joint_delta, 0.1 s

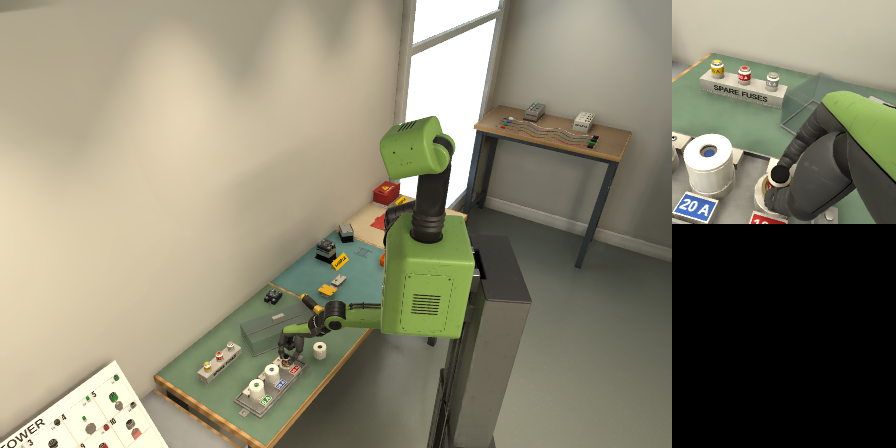R joints -23 8 113 -45 47, 395 -184 51, 26 34 -90, 84 -54 4, 9, tips 15 29 125, 15 62 126, 6 43 74, -10 40 66. Torso joints 874. Base. Camera 173 890 1219, 6 -84 -53, -100 -8 2

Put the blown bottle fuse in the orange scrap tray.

R500500500500500491t501513496i501491496m500500497r500500497 B500500500
